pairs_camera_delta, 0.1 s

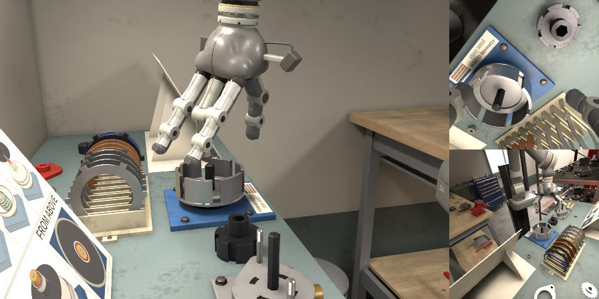R 8 -19 648, -6 92 38, -60 27 -75, 103, tips 0 -69 176, 30 125 157, 0 57 178, -30 125 157. Base. Camera 332, -2 -96 -29

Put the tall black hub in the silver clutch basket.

position x=+9 y=+29 z=-38 rotation rx=+1.7 ry=+7.5 rz=+4.1 grip=-18 thumb thumb_x=+0 thumb_y=+9 thumb_z=+0 index index_x=+0 index_y=-1 index_z=+0 middle middle_x=+0 middle_y=-12 middle_z=+0 ring ring_x=+0 ring_y=-1 ring_z=+0 | base forward=+0 left=+0 turn_left=+0.0
